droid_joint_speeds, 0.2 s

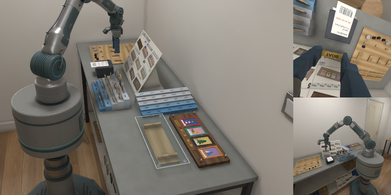R joints -56 39 86 7 49 44, 376 547 182, -2 14 -99, -12 98 15, 55. Torso joints 194. Base. Camera 289 -1388 974, 13 84 -52, 99 -14 3

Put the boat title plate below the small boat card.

[0.39, -0.32, 0.55, 0.07, -0.16, -0.45, 0.42, 0.000, 0.000, 0.000, 0.00]
